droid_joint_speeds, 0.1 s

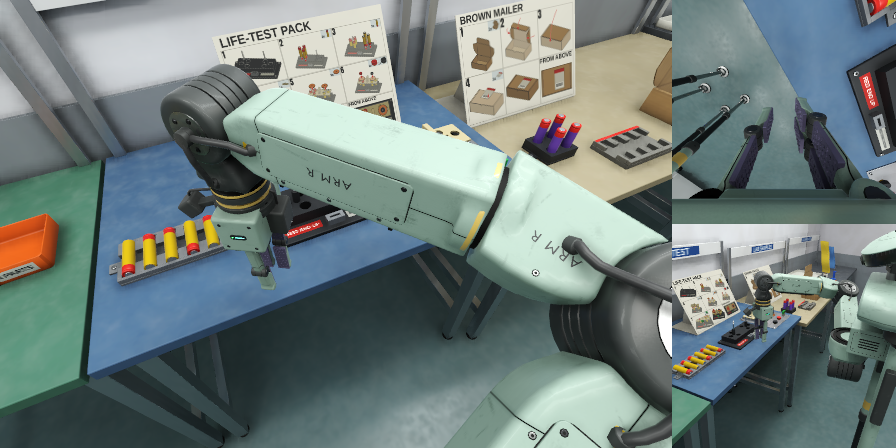R joints 81 113 -72 116 -61 95 -18, 603 -116 118, -1 0 -100, 85 -53 0, 28. Torso joints 601. Base. Camera 302 -112 517, 63 -23 -74, -40 -92 -5

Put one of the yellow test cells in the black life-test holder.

[-0.58, -0.01, -0.27, -0.46, -0.15, 0.07, 0.75, 0.77, -0.003, 0.000, 0.000, 0.00]
